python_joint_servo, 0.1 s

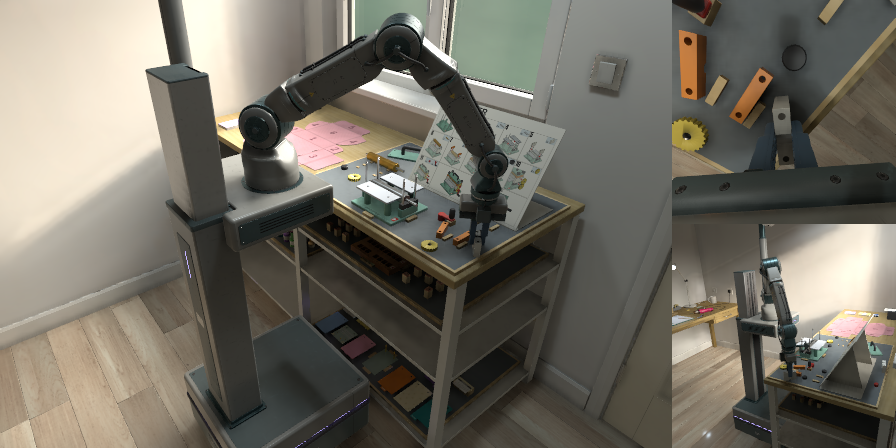R joints 56 52 10 94 -13 34 -81, 420 -413 47, 0 0 -100, 67 -75 0, 15. Torso joints 587. Base. Camera -501 -1021 738, 51 68 -52, 79 -61 -2
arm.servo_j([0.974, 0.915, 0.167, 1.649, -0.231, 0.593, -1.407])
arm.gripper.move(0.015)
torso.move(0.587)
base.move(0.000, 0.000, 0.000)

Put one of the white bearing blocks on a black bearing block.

arm.servo_j([0.978, 0.879, 0.175, 1.660, -0.226, 0.619, -1.409])
arm.gripper.move(0.000)
